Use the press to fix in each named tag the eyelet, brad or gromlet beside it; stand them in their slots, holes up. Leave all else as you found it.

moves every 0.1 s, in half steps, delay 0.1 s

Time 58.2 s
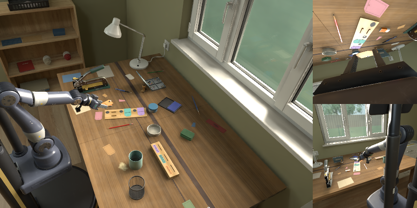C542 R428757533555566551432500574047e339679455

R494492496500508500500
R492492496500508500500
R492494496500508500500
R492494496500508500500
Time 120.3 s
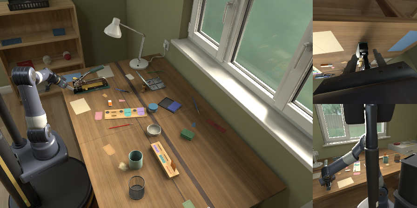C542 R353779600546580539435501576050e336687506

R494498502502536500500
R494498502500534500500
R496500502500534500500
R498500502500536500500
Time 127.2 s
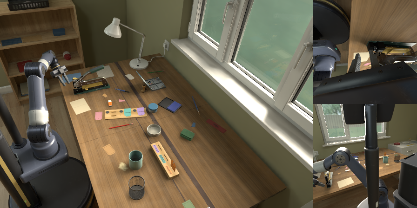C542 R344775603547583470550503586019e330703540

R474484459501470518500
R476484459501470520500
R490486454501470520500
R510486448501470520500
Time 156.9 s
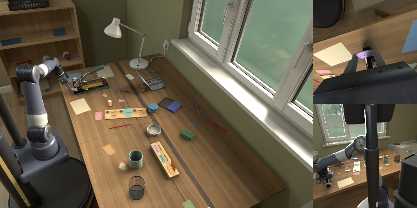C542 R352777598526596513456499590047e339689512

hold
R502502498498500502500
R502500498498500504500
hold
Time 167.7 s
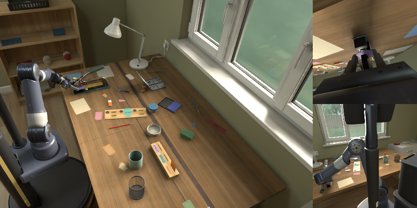C542 R365783606564570532456500590047e335691519

R506500500
hold
hold
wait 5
R500498498500500500517
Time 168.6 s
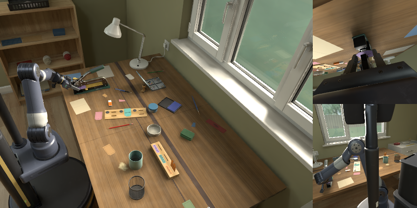C542 R365783606564570532456500590047e336691520

hold
hold
hold
hold
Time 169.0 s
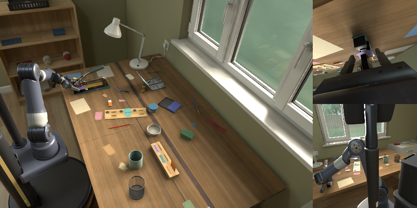C542 R365783606564570532456500590064e335691520

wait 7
R484498491
R467494483500500500460
R453486474500500500460
R449474472500500502460
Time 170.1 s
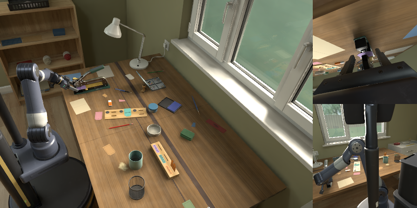C542 R360782604564570532456500590055e334690517

R461442478498500504460
R480412489496500506460
R494396496496500508500
R502398500496500508500
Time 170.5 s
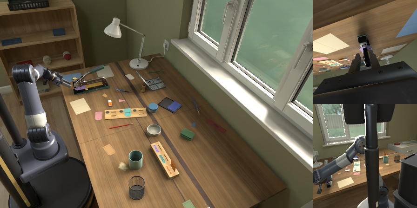C542 R353765600561573530456500590014e335687507

R520400509498500508500
R539408518498500506500
R563424527498500504500
R579440535
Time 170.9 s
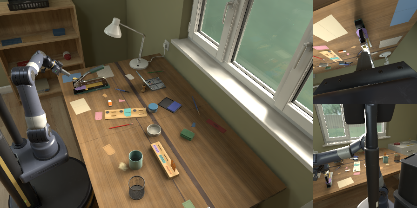C542 R358747603558576529455500589000e337687504

R586450540
R588456542
R592466542
R594480542
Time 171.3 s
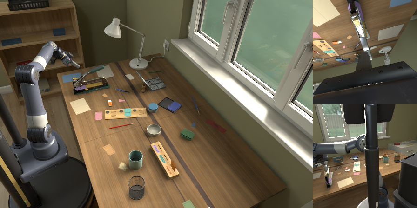C542 R377737612557577529455500589000e341689512

R592498544
R594512544
R590522542
R584528540500500500500
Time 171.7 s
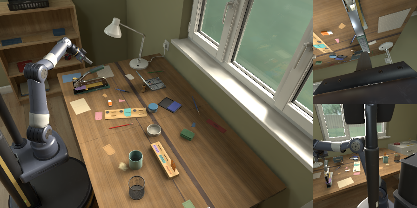C542 R400738623557577529455500589000e348693524

R565536531
R541540520
R526542511
R520540507
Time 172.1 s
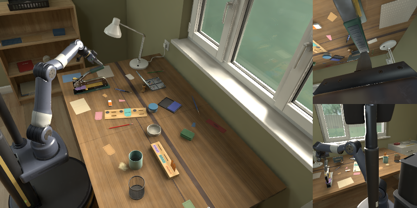C542 R411747629557577529455500589000e353698531

R512536503
R506530500
R500524498
R500526498
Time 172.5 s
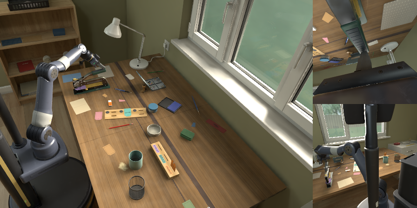C542 R412752630558576530455499589000e354698532

R500534498
R500540498
R500522500
R500518498
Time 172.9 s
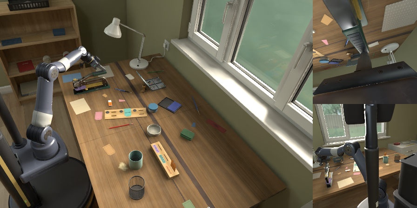C542 R412756630558576529455500589000e354699532

R500520498
hold
hold
hold
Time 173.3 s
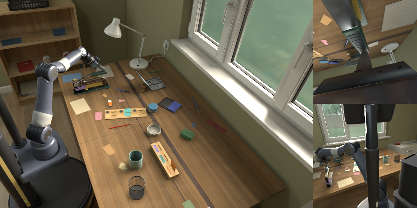C542 R413756630558576530455499589000e354699532

hold
hold
hold
hold
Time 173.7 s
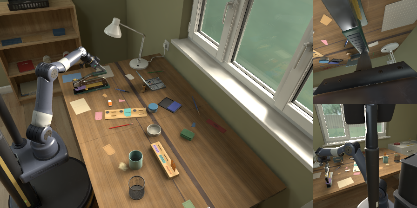C542 R413756630558575530455499589000e354699532

R498500498
R496480496
R490452494
R480428489
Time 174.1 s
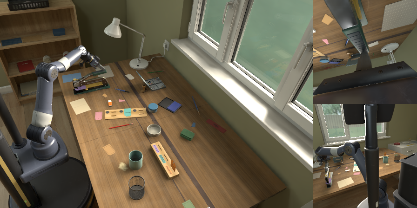C542 R411752629558577529455500589000e353698532

R461424478
R441432469
R426448461
R416466454500500500540
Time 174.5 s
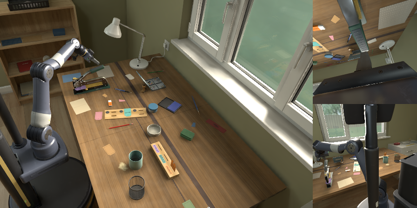C542 R400738624557577529455500589000e348693524

R412482452500500500540
R410492452500500500540
R412508456500500500540
R412522456500500500540
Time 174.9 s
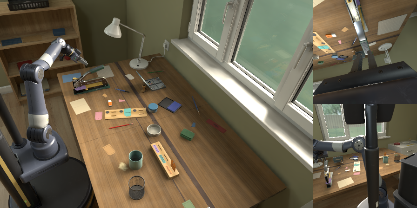C542 R378737612558576529455500589032e341689512

R416534456500500500539
R418540456
R422548459
R428556463500500500500
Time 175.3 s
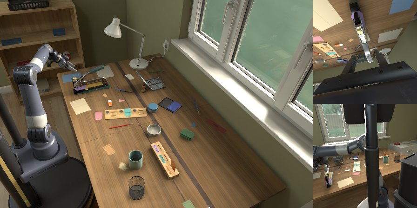C542 R360746603558576529455500589066e337687504

R443572472502500498500
R465586480502500496500
R488594493504500492500
R506594502504500492500
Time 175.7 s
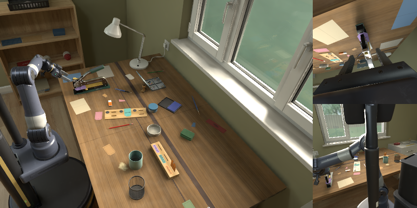C542 R354765600562572531455500589067e335687506

R514586505504500492500
R514574505504500494500
R510548504502498496500
R506528502
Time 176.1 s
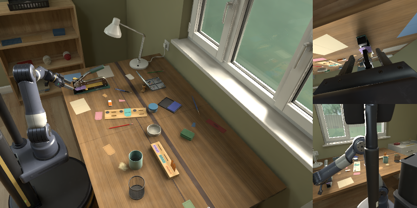C542 R356779602565569533455500589067e333690514

R504512498502500498500
R502506498
hold
hold
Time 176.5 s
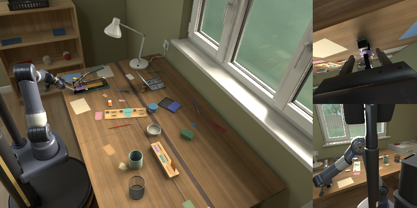C542 R356781602565568533455500589067e333690516

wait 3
R514504505
R526510511502502500500
R533514513
R533514513502500498500
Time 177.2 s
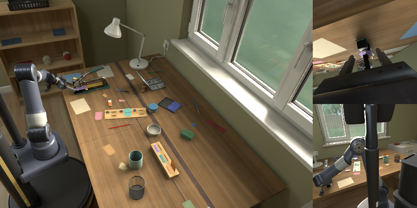C542 R360782603566568533456499590067e334691518

R528508511
R520504507
R510500502
hold
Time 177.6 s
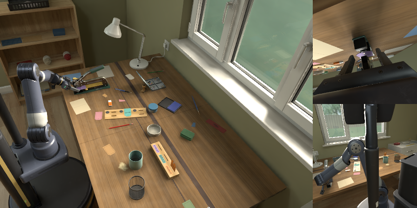C542 R365784606566567533456499590067e335692520

R500498498
R500498498500500500460
R502498498500500500460
R502498498500500500460
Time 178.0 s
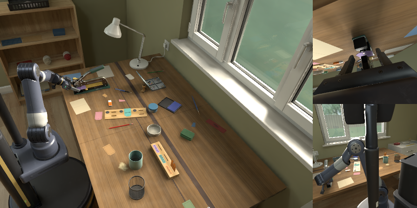C542 R365784606566567533456499590059e335692520

R500498498502500500460
R500500498502500500460
R500500498500500500490
R502500498500500500490
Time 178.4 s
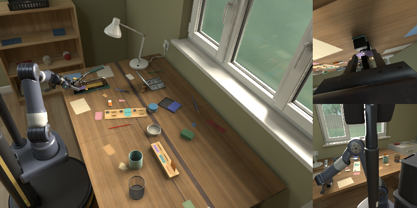C542 R365784606566567534456499590047e335692520

R500498498500500500490
hold
hold
R502500500
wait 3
